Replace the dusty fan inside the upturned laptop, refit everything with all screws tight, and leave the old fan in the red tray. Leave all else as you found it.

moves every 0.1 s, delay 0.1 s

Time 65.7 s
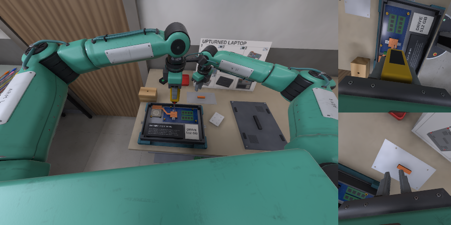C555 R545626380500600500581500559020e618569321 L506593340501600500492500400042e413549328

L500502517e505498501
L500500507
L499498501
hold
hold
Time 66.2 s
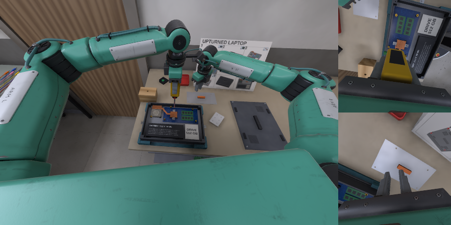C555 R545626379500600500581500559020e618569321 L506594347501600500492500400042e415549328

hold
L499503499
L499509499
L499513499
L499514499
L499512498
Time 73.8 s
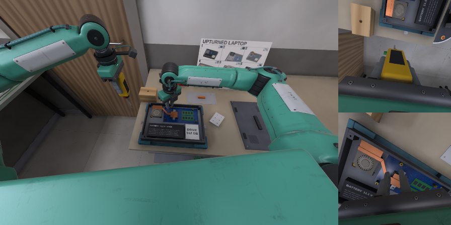C555 R500628347500600500581500559020e592574335 L445590344502600500492500400042e364550300

R493499494 L489497499
R498500497 L497498499
hold
hold
hold
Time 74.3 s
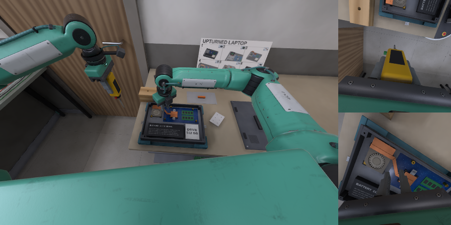C555 R495628343500600500581500559020e587575336 L437590344501600500492500400042e359550295

hold
hold
R502499499 L502498500
L503498500
R502499499 L502498499
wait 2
R501505499
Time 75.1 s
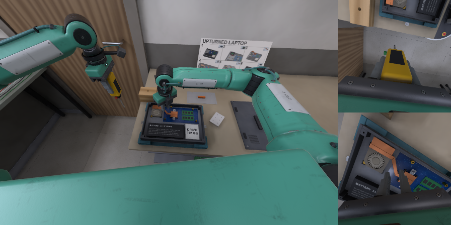C555 R495627343500600500581500559020e588575336 L438590344501600500492500400042e359550295

R502511499
R502516500
R501517500
R501513499501500500500
R501507499
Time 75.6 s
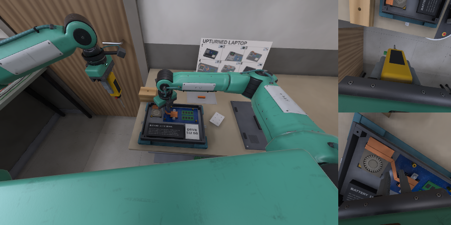C555 R495635343500600500581500559020e588578335 L438590344501600500492500400042e359550295

R501503499
hold
hold
R500499499500500500480
hold
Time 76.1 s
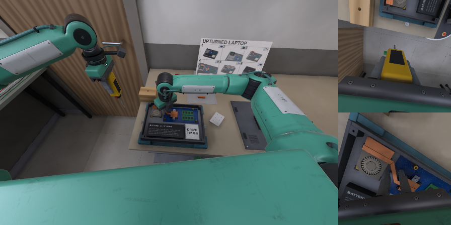C555 R495636343500600500581500559020e588579335 L438590344501600500492500400042e359550295

hold
hold
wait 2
R501490499
R501481500
R502472504
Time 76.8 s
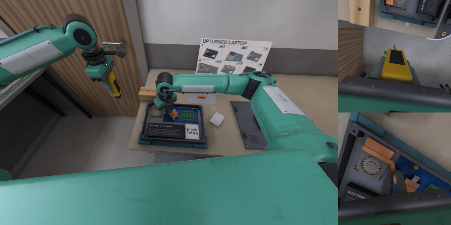C555 R495634343500600500581500559009e588577335 L438590344501600500492500400042e359550295

R505467511
R510473529
R516484547
R519497558
R519508559
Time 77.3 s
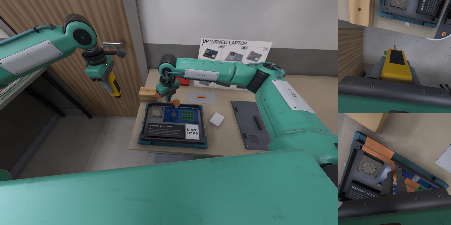C555 R500622356500600500581500559009e590570336 L438590344501600500492500400042e359550295

R516525549
R512538536
R507540520502499500500
R503533507
R501522500501500500500
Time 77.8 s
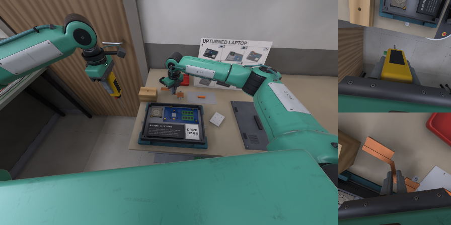C555 R507638380500600500581500559009e588577335 L438590344501600500492500400042e359550295

R501512499500500500511
hold
hold
R500499499
hold
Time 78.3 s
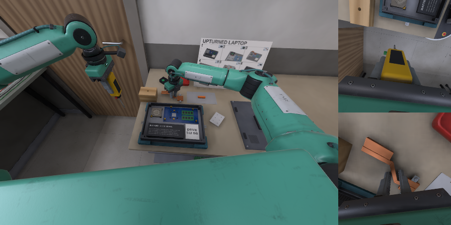C555 R507643381500600500581500559020e588578335 L438590344501600500492500400042e359550295

hold
hold
R501491498
R499482497500501500500
R493473488500506500500
R486469476500512500540
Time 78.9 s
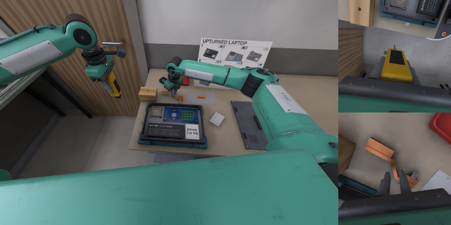C555 R506638380500600500582500558020e588576335 L438590344501600500492500400042e359550295

R476473462500520500540
R468483451500527501540
R465491446499529501524
R466497447499528500500
R471500456499524500500
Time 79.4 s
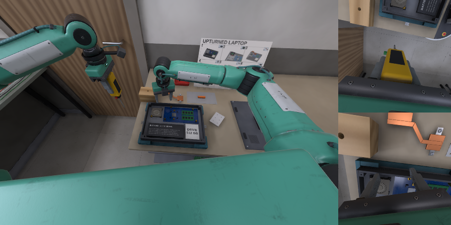C555 R489628354500600501599500512069e580576337 L438590344501600500492500400042e359550295

R479500467499518500500
R488499479500511501500
R495499488500506501500
R498500495
hold
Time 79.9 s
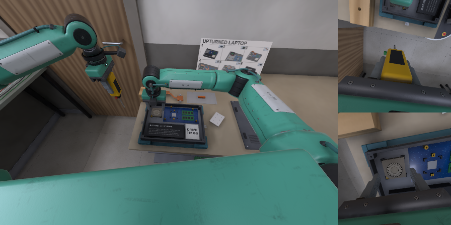C555 R482628343500600501600500492069e574578338 L438590344501600500492500400042e359550295

R501499499
hold
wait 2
R501505499
R501512500
R501517500
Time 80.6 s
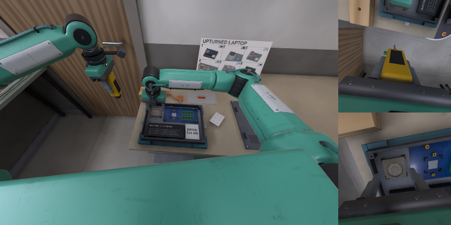C555 R482629343500600500600500492069e574579338 L438590344501600500492500400042e359550295

R501517499500500500500
R501513499
R501507499
R501503499
hold
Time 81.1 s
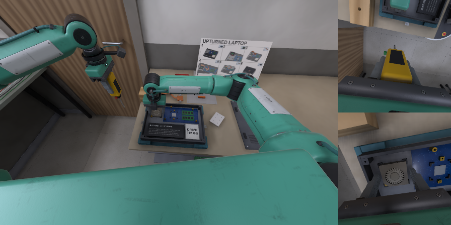C555 R482637344500600500600500492069e574583337 L438590344501600500492500400042e359550295

hold
R500499499500500500460
R501499499500500500460
R501499499500500500460
hold
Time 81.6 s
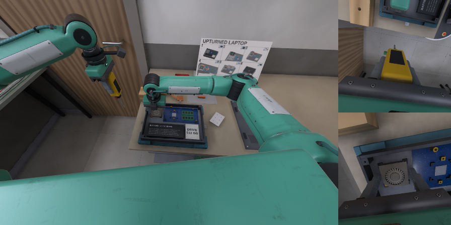C555 R482638343500600500600500492069e574583337 L438590344501600500492500400042e360550295

hold
R501499499500500500460
R501499499500500500490
R501499499500500500490
R501499499500500500490
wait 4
R501490499
R501482499
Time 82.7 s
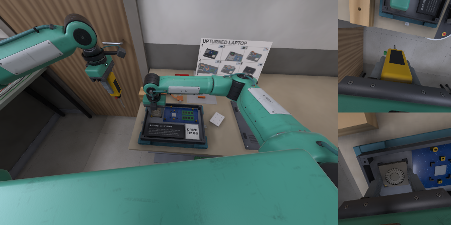C555 R482637343501600500600499492057e574582337 L438590344501600500492500400042e359550295

R501478500500502500500
R502479502500505500500
R505483507500515500500
R509490512500526500500
R511494518500536501500
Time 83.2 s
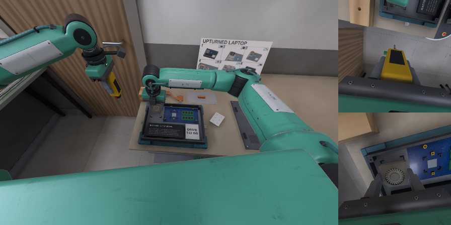C555 R483628345501600500598499480057e575578338 L438590344501600500492500400042e360550295

R513497523500543501500
R515499524500546500500e508509496
R515500524500547500500
R514501524501547500500
R514501524501547500500
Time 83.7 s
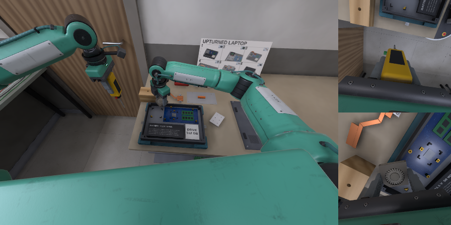C555 R489627357500600499553499415057e579581336 L438590344501600500492500400042e359551295

R514500524500547500500
R515500523500547500500
R514500523500547500500
R514501524501547500500
R514500524501547500500
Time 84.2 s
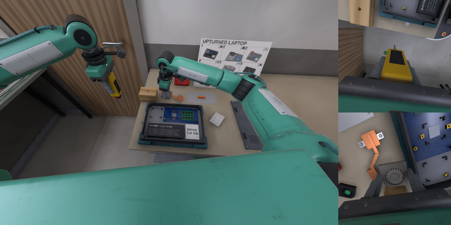C555 R498628373500600499457500410057e582584335 L438590344501600500492500400042e359551295

R514500523500547500500
R514500524500547500500
R514501524501547500500
R514500523501547500500e494507499
R514500523500547500500
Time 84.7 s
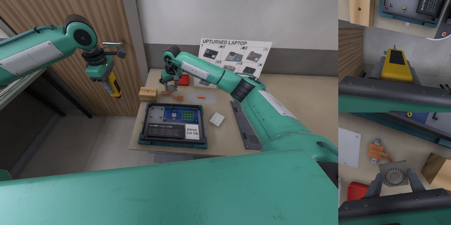C555 R504628385500600500405500470057e582585334 L438590344501600500492500400042e359551295

R514500523500547500500
R514500524501547500500
R514500524501547500500
R514501523501547500500
R514500523501547500500
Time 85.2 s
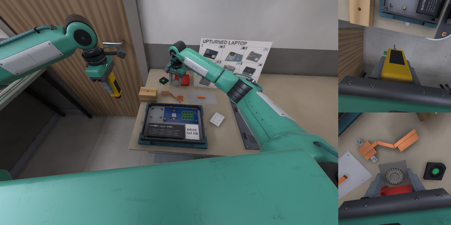C555 R513629400500600500423500564057e577587335 L438590344501600500492500400042e359551295

R514500523500547500500
R514500524500547500500
R514501523501547500500
R514501523501546500500
R513503522500544500500
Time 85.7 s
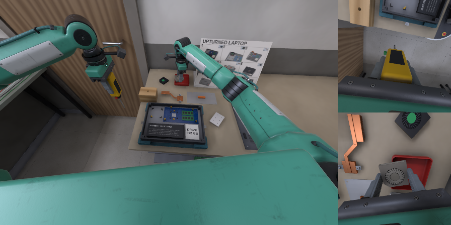C555 R521630414500600500504500600057e571585336 L438590344501600500492500400042e359551295

R511505518500537500500
R509506513501529500500
R506505508501517500500
R503505502501508500500
hold
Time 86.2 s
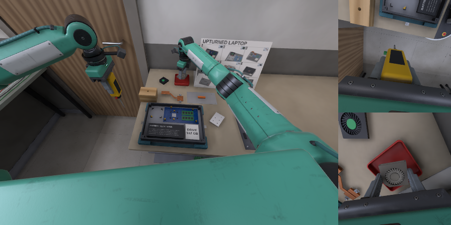C555 R525633422500600500554500584057e565582337 L438590344501600500492500400042e359551295

hold
R501499499500500500500
hold
hold
hold
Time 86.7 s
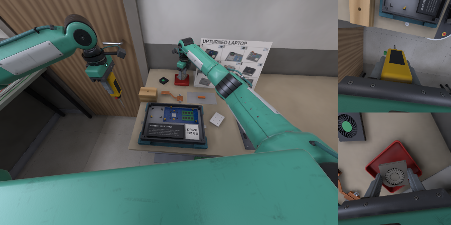C555 R525634422500600500557500582057e565583337 L438590344501600500492500400042e359551295

hold
R501498498
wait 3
R501505498
R501512497
R501517497
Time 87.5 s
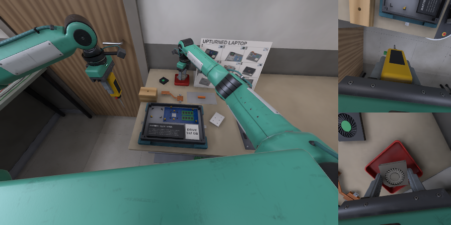C555 R525637422500600500557500582057e565584337 L438590344501600500492500400042e359551295

R501517498
R501513498
R501508498500500500510
R501503498500500500509
hold
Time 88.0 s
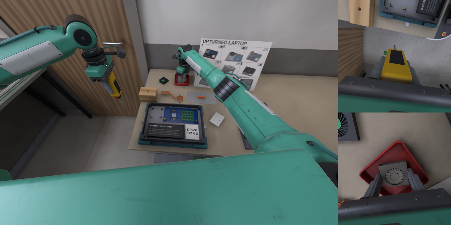C555 R525643422500600500557500582067e564586336 L438590344501600500492500400042e359551295

hold
hold
hold
R501490499
R501482498
R500479496499497500500
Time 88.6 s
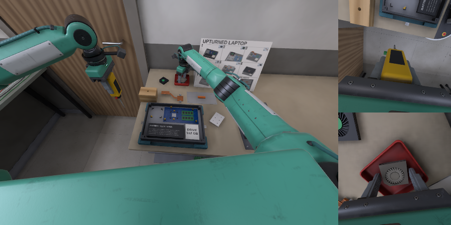C555 R525640422500600500557500582066e565585337 L438590344501600500492500400042e359551295

R498482491497493500503
R494485482494483500500
R491489472490471499500e494501499
R488492463487463498500e492502499
R486495458485458498500e491501500
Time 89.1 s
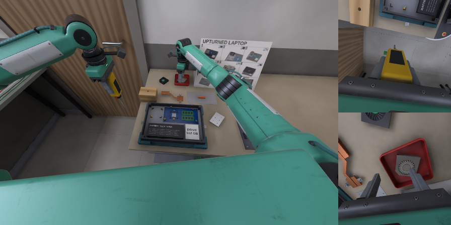C555 R521633410505599486519512597069e565585337 L438590344501600500492500400042e359551295

R487496458484456498500e492496501
R487496461484456498500e493483505
R488496465484455498500e492471508
R490496470484456498500e487467508
R490496476484456498500e481464506
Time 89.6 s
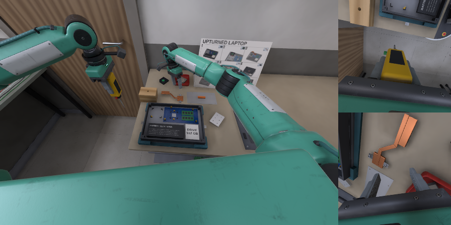C555 R514632390528591471442541571069e563575339 L438590344501600500492500400042e359551295

R489495481484456498500e473462505
R489495486485456498500e468462503
R490495491485456498500e468472500
R491496497485456498500e468480498
R490497502484456498500e471489496
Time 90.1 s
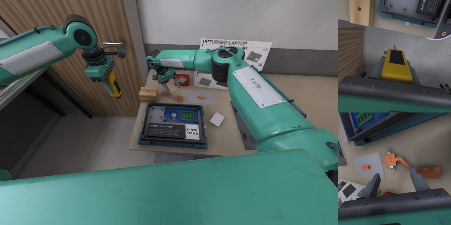C555 R508630384552582478415553500069e552559341 L438590344501600500492500400042e360550295

R490496507485456498500e477494496
R489497511485456498500
R489496516485456498500
R489497520485456498500
R489498525485456498500
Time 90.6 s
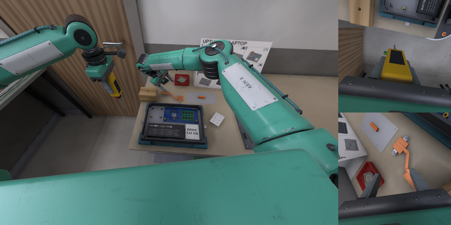C555 R502629391563578504452543424069e540554340 L438590344501600500492500400042e360551295

R488498529485456498500
R488498533485456498500
R487498536485456498500
R487500537485456498500
R487501535486458499500
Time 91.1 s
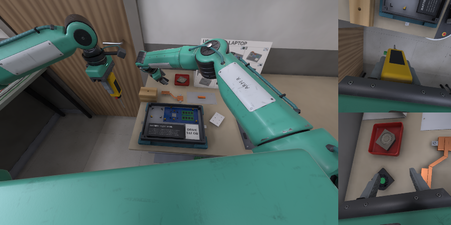C555 R495629410550581530530516406069e537553339 L438590344501600500492500400042e360551295

R490503529488465499500
R493505521491474499500
R496506512495484500500
R499505505498492500500
R501503501
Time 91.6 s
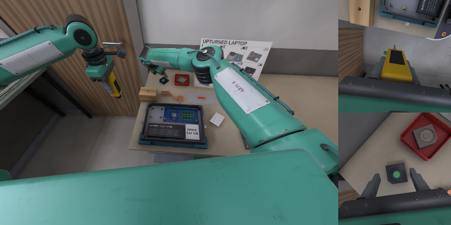C555 R490632422534586537573500432069e534558338 L438590344501600500492500400042e360550295

hold
R502499499500500501500
hold
R501499498
R501505497
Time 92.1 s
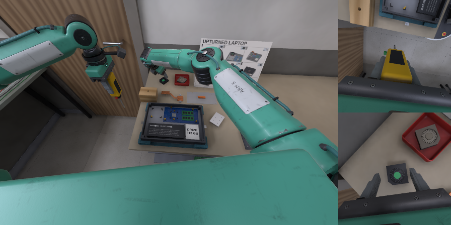C555 R490633423534587537574500432069e534558338 L438590344501600500492500400042e360550295

R503513497
R503520497
R503523497
R502517498
R501509498
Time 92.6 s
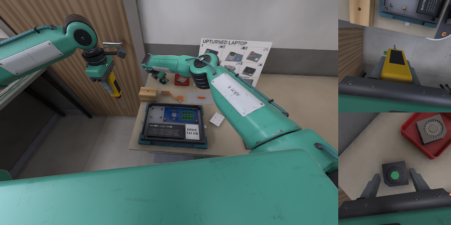C555 R491643422534587536574500432069e533565337 L438590344501600500492500400042e360551295

hold
R502499498
R502499498500501500460
R502499499500501500460
R501499498500500500460
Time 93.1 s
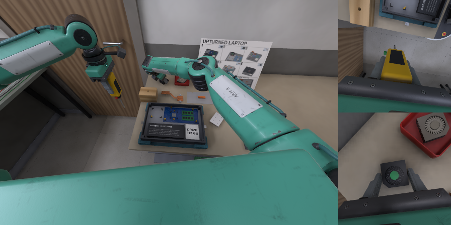C555 R491644422534587536573500432057e532565337 L438590344501600500492500400042e360550295

R501498498500499500490
R501498498500500500490
R502499499500500500490
R501499498
hold
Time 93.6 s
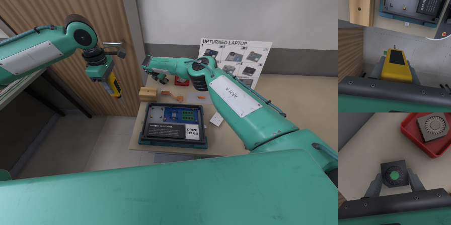C555 R491644422534587536573500432057e532566337 L438590344501600500492500400042e360551295

hold
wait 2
R501491498
R501481497
R501468490501498501500
R500459479500495501500
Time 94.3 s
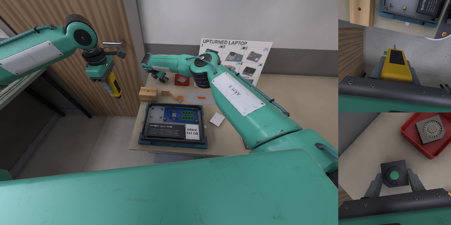C555 R490638421534587537574500433057e534563337 L438590344501600500492500400042e360551295

R498461464499492500500
R496470451499489500500
R496480442500487500500
R496488438499486500500
R495494436499485499500
